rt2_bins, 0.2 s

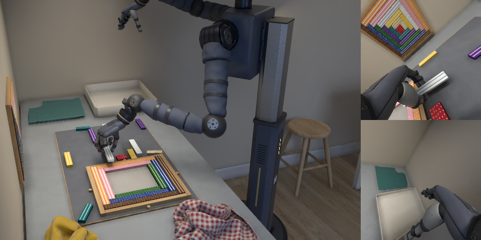R 622 4 430, 0 0 -100, 100 0 0, 96, tips 15 -12 123, 21 106 124, 4 106 125, -13 107 122, -28 104 102. L 385 524 62, 4 9 -100, -67 -73 -9, 21, tips 15 -28 124, 23 -64 125, 7 -64 125, -10 -40 63, -22 -40 57. Base. Camera -516 1609 804, 43 -81 -40, -88 -47 1

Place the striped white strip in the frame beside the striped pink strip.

0 128 128 128 128 128 128 0 128 128 128 128 128 128 128 128 128 128 128 128 128 128 128 104 151 129 139 124 128 240 128 128 128 128 128 128 128 128 128 128 128 128 128 128 128 128 128 128
